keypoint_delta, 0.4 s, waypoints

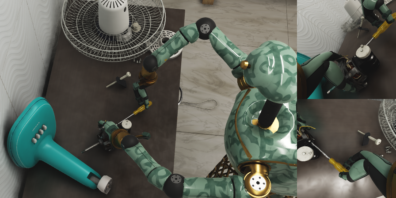R 31 1566 884, 24 77 -59, -52 61 60, 10, tips 12 26 104, 17 49 106, 3 50 105. L -88 1567 762, -12 99 12, 61 17 -78, 71, tips 3 1 103, 19 -84 106, 4 -81 105. Camera 1615, 3 86 50, 100 -3 0

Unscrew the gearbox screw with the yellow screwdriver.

R482537523527431464544429443t504517494i500486494m500497499 L501504500491498513509503491t511452490i498531502m500517499
